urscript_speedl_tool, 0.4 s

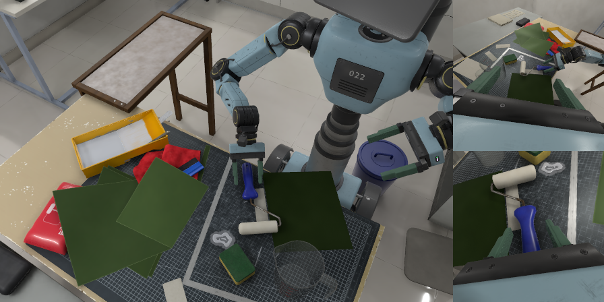R 67 979 624, 4 67 -74, -100 0 -6, 68. L 363 683 503, -87 49 -4, 1 11 99, 110. Camera 1762, 0 80 61, 100 0 0

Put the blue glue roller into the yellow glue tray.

speedl(in_tool([-0.007, 0.000, 0.010, 0.00, 0.00, 0.00]), a=5) # right
rq_move(97) # right
speedl(in_tool([0.000, 0.000, 0.000, 0.00, 0.00, 0.00]), a=5) # left
rq_move(0) # left
